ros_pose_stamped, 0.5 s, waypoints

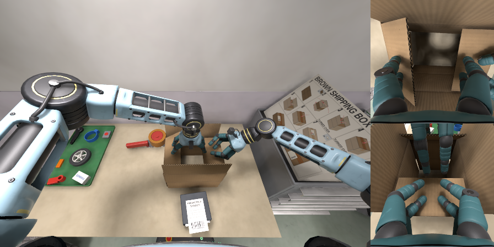R 435 -131 217, -5 79 -62, 100 6 0, 29, tips 19 -22 132, 19 23 132, -19 19 131, -19 -19 131. L 435 -17 234, 10 2 -99, 6 -100 -1, 112, tips 19 66 131, 19 -67 131, -19 -70 130, -19 66 132. Base. Head 0 50. Camera 130 -1 754, 65 0 -76, 0 -100 0
right_pose: {position: {x: 0.4348, y: -0.1309, z: 0.2172}, orientation: {x: -0.617, y: -0.654, z: -0.300, w: 0.319}}
right_gripper: {position: 0.0285}
right_thumb: {thumb_x: 0.0187, thumb_y: -0.0220, thumb_z: 0.1318}
right_index: {index_x: 0.0186, index_y: 0.0228, index_z: 0.1318}
right_middle: {middle_x: -0.0186, middle_y: 0.0189, middle_z: 0.1306}
right_ring: {ring_x: -0.0186, ring_y: -0.0192, ring_z: 0.1308}
left_pose: {position: {x: 0.4348, y: -0.0173, z: 0.2340}, orientation: {x: -0.998, y: -0.028, z: -0.052, w: 0.009}}
left_gripper: {position: 0.1117}
left_thumb: {thumb_x: 0.0185, thumb_y: 0.0659, thumb_z: 0.1310}
left_index: {index_x: 0.0186, index_y: -0.0668, index_z: 0.1307}
left_middle: {middle_x: -0.0186, middle_y: -0.0698, middle_z: 0.1296}
left_ring: {ring_x: -0.0186, ring_y: 0.0663, ring_z: 0.1315}
base: {forward: 0.0000, left: 0.0000, turn_left: 0.000}
head: {pan: 0.000, tilt: 0.865}

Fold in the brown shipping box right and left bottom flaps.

right_pose: {position: {x: 0.4350, y: -0.1302, z: 0.2142}, orientation: {x: -0.617, y: -0.653, z: -0.301, w: 0.320}}
right_gripper: {position: 0.0242}
right_thumb: {thumb_x: 0.0181, thumb_y: -0.0203, thumb_z: 0.1314}
right_index: {index_x: 0.0186, index_y: 0.0204, index_z: 0.1311}
right_middle: {middle_x: -0.0186, middle_y: 0.0213, middle_z: 0.1315}
right_ring: {ring_x: -0.0186, ring_y: -0.0212, ring_z: 0.1317}
left_pose: {position: {x: 0.4354, y: -0.0183, z: 0.2329}, orientation: {x: -0.998, y: -0.028, z: -0.053, w: 0.004}}
left_gripper: {position: 0.1111}
left_index: {index_x: 0.0186, index_y: -0.0614, index_z: 0.1330}
left_middle: {middle_x: -0.0186, middle_y: -0.0560, middle_z: 0.1345}
left_ring: {ring_x: -0.0186, ring_y: 0.0662, ring_z: 0.1316}
base: {forward: 0.0000, left: -0.0001, turn_left: 0.000}
